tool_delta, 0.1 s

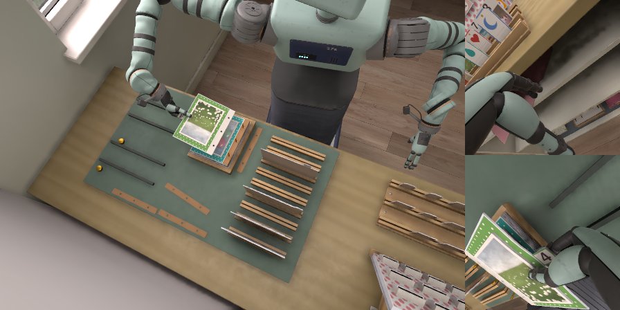R -251 954 539, 89 13 -43, -12 99 5, 0, tips 13 32 105, 18 45 106, 3 46 105. L 520 1111 430, 0 100 1, 26 -1 96, 81, tips 13 10 103, 18 -89 104, 3 -90 105. Base. Camera 1832, -10 92 37, 99 10 0

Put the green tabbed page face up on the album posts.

R500499502500500500499t501513495i499491497m501497499 L500500500
